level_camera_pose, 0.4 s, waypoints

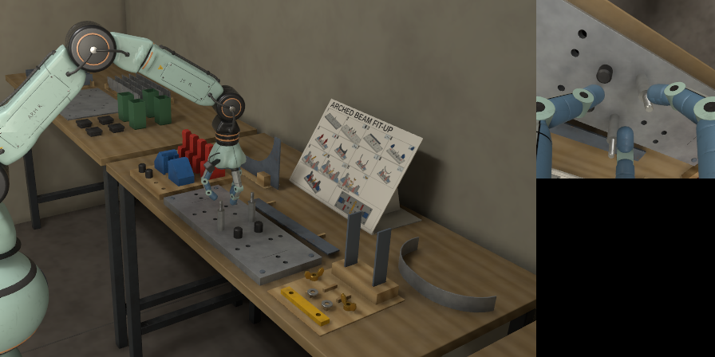R -83 706 1507, 0 100 3, -56 -2 83, 47, tips 0 -31 147, 27 16 146, -28 15 146. Base. Camera 1706, 1 40 92, 100 -4 0
R479676627500600503444498583047t500500500i500500500m500500500 B500500500

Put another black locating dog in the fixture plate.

R450671651500600501424499565046m501500500
